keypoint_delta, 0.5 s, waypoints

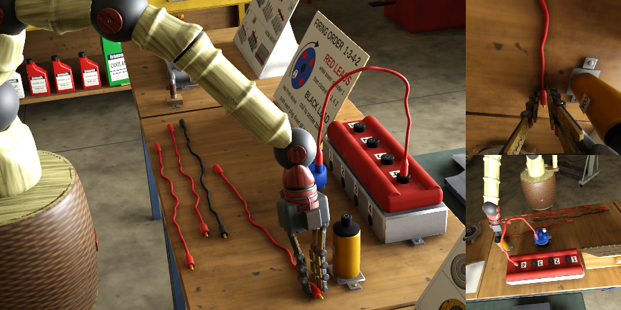R 100 927 1198, 9 97 -22, 93 0 37, 16. Camera 951, -3 47 88, 100 6 0

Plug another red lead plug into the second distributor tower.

R495467504520501512491500499
